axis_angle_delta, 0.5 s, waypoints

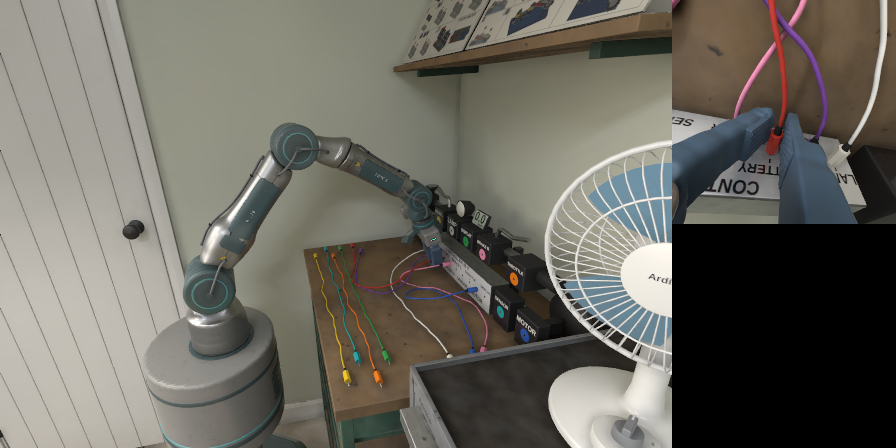R 689 129 32, 31 13 -94, -3 99 13, 12. Base. Camera 268 -860 568, 11 93 -35, 99 -14 -7

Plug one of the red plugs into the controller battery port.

position: 1.0 -0.1 0.2; rotation: -0.06 1.00 -0.01 4.6; gripper: 0.0
base: 0.0 0.0 0.0
